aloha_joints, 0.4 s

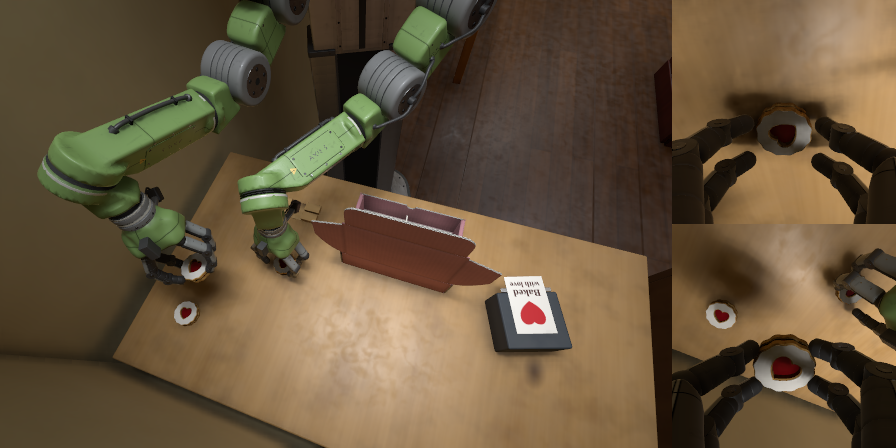R joints 31 -18 74 56 64 -134 -83, 483 -369 989, 21 16 -96, -28 96 9, 41, tips 19 -28 146, 18 29 146, -18 29 146, -18 -28 146. L joints -52 26 17 47 27 -99 -40, 429 -233 835, 12 -8 -99, 54 84 0, 52, tips 18 34 146, 18 -34 146, -18 -33 147, -18 34 146. Torso joints 788. Base. Camera 696 -75 1561, -44 -3 -90, 5 100 -6
[-0.912, 0.449, 0.295, 0.822, 0.479, -1.720, -0.705, 0.41, 0.018, 0.034, 0.146, 0.018, -0.034, 0.146, -0.018, -0.033, 0.147, -0.018, 0.034, 0.146, 0.542, -0.309, 1.290, 0.978, 1.119, -2.333, -1.441, 0.32, 0.019, -0.028, 0.146, 0.018, 0.029, 0.146, -0.018, 0.029, 0.146, -0.018, -0.028, 0.146, 0.788, 0.000, 0.000, 0.000]

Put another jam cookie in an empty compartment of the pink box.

[-0.912, 0.473, 0.253, 0.789, 0.451, -1.649, -0.739, 0.41, 0.018, 0.034, 0.147, 0.018, -0.034, 0.146, -0.018, -0.035, 0.147, -0.018, 0.034, 0.147, 0.542, -0.310, 1.291, 0.978, 1.120, -2.334, -1.441, 0.20, 0.018, -0.023, 0.145, 0.018, 0.020, 0.145, -0.018, 0.021, 0.144, -0.018, -0.021, 0.145, 0.788, 0.000, 0.000, 0.000]
